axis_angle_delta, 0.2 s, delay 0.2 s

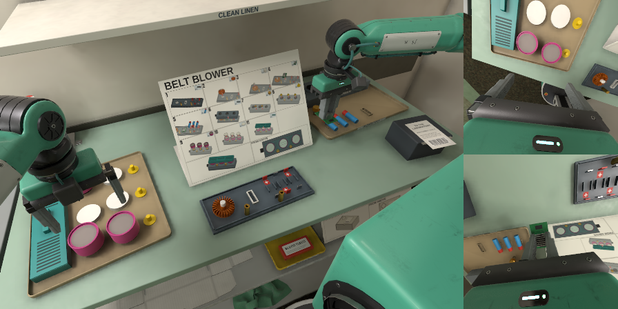R 502 -251 144, -1 -1 -100, 12 99 -1, 19. L 491 389 187, 0 0 -100, 0 -100 0, 110. Base. Camera 96 294 610, 62 -35 -70, -52 -85 -4

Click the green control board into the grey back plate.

right position: -2.0 12.6 -1.1; rotation: 0.25 -0.63 -0.73 0.7; gripper: 0.0
left position: 0.0 0.0 0.0; rotation: -0.38 -0.92 -0.07 0.1
base: 0.0 0.0 0.0
